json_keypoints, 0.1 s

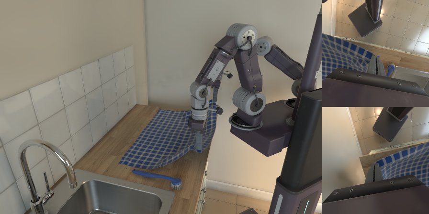R 464 33 148, 1 -1 -100, -71 70 -1, 2. L 86 420 151, -3 -3 -100, -70 71 0, 3. Camera -604 945 744, 81 -40 -43, -45 -89 -1
{"right": {"points": [463.3, 34.1, 268.4, 471.8, 25.5, 148.5, 456.3, 40.7, 148.3]}, "left": {"points": [89.8, 423.7, 270.8, 77.9, 428.1, 151.0, 93.8, 412.0, 150.9]}}

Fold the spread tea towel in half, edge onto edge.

{"right": {"points": [461.1, 28.3, 323.1, 468.9, 19.3, 203.3, 453.8, 34.2, 203.0]}, "left": {"points": [79.0, 413.9, 324.4, 70.2, 421.5, 204.4, 87.1, 404.4, 204.4]}}
